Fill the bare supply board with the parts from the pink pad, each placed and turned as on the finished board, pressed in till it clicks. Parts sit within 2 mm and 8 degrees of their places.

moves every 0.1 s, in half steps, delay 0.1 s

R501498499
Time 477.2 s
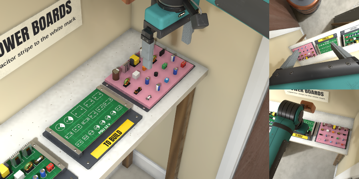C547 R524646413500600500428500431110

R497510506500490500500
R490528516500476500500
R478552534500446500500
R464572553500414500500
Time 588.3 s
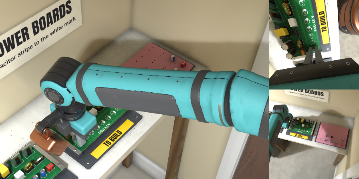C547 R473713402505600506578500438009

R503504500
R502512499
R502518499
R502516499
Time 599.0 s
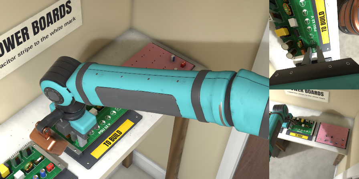C547 R473712401505600506578500438017

R530474528
R552476553500500503500
R574480574
R588486588497500502500
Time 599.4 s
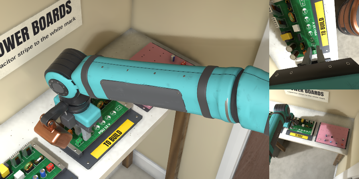C547 R477709405505600506578500438017

R593492592
R593496595497500502500
R593496592498500501503
R595500593498500501500
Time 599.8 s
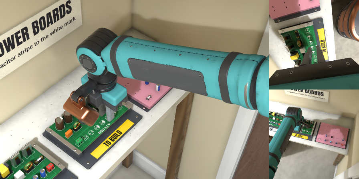C547 R492707420503600504578500438017

R593502592498500501500
R593506595498500501500
R592506593497500502500
R592508593
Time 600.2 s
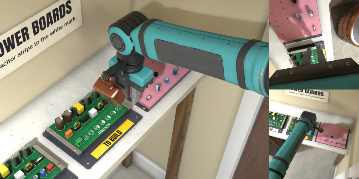C547 R507708436502600502578500438020

R593510592498500501500
R590512587498500501500
R582514581
R564516564
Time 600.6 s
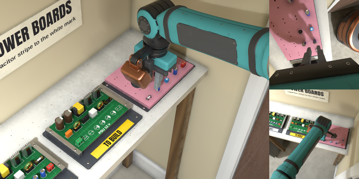C547 R523710452501600500578500438020

R546516545500500500500
R526512523
hold
hold
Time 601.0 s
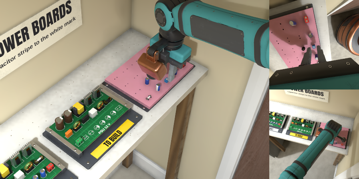C547 R532713461500600500578500438020

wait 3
R499496498
R498496497
hold
hold
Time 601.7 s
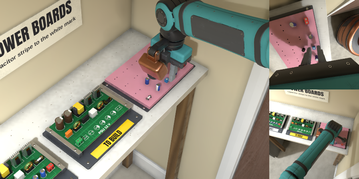C547 R532713462500600500578500438020

hold
R500506497
R500514497
R500520497
R500518500
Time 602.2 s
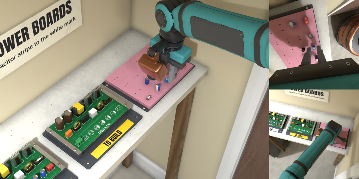C547 R532714462500600500578500438020

hold
hold
R500498497
hold
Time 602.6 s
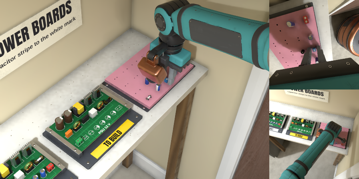C547 R532717462500600500578500438020

hold
R500498497500500500480
hold
hold
hold
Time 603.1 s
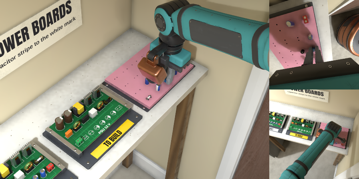C547 R532717461500600500578500438009

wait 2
R502486499
R499474496
R489462486
R472458468
R445460444
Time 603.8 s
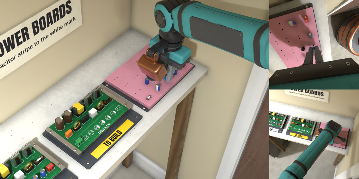C547 R531713460500600500578500438009

R421464420
R407472405
R402480399
R402488399
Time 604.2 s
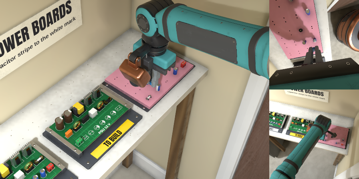C547 R518707448501600500578499438009

R402494399
R401500397
R401502397
R402506396
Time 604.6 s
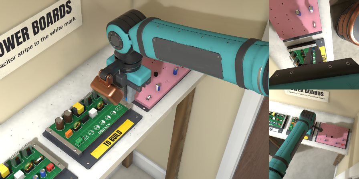C547 R501707431501600500578500438009

R405508399
R409510404
R415512412
R431512429
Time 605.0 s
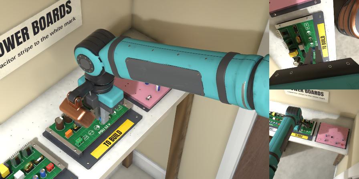C547 R485708414501600500578499438009

R452514449
R473514473
R490516487
R499514496
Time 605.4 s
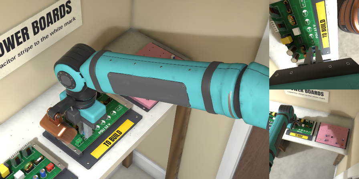C547 R477711406501600500578500438009

R502514499
R503508500
hold
hold
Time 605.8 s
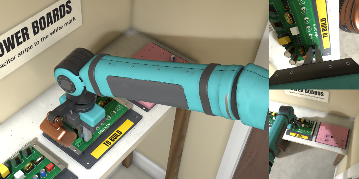C547 R477713406500600500578500438009

hold
hold
R503498500
R504498502
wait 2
R503504500
R501510502
R500514500
R501518502
R503518500
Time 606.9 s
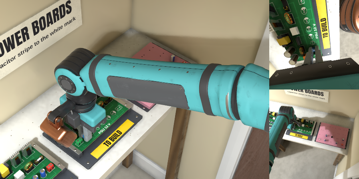C547 R477714406500600500578500438009

R503516500
R503506500
R503498500
R503496500
hold
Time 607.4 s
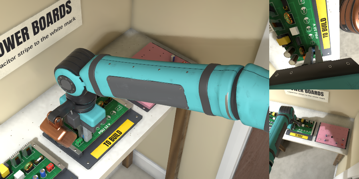C547 R477714406500600499578499438009

hold
R503494500501500502510
R503494500501500502508
hold
hold
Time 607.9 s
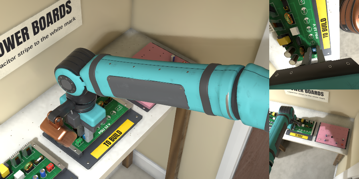C547 R477713406500600500578500438017

hold
R502492499
R504486502
R512478516
R526476533
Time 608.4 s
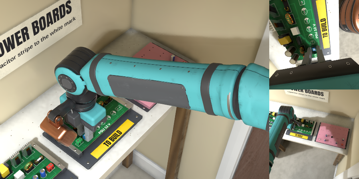C547 R477712406500600500578500438017

R550478563
R570482588
R582486603
R587490610
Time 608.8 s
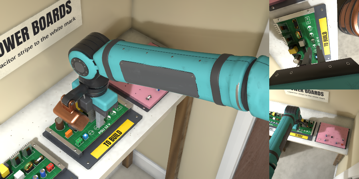C547 R485709417499600500578500438017

R588494611
R588496611502500499505
R588498611
R588502611
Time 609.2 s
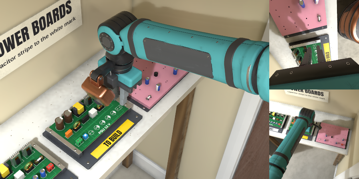C547 R499708435499600500578500438022

R587504613
R585506611
R582510606
R576514596
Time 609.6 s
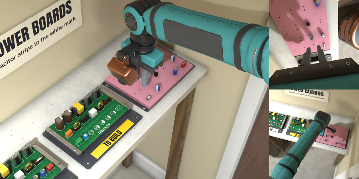C547 R514709454499600500578500438022

R560518575
R542518553
R525512529
hold
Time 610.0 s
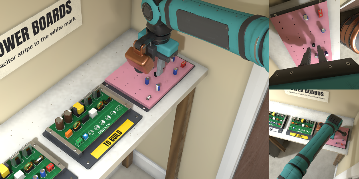C547 R523712467500600500578500438022

R504500502
hold
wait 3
R498496497
hold
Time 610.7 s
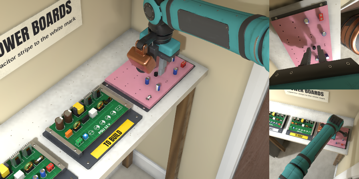C547 R524713468500600500578500438022

hold
R500498497
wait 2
R500506497
R500514497
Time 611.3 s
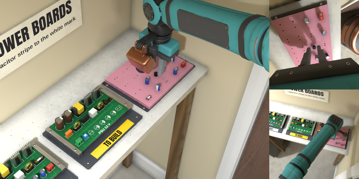C547 R524713468500600500578500438022

R500518497
R502516499
hold
R502504499
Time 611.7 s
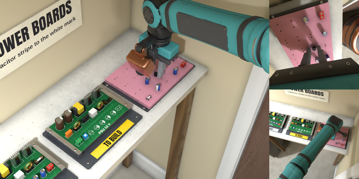C547 R524716468500600500578500438022

hold
hold
hold
R500496497500500500478
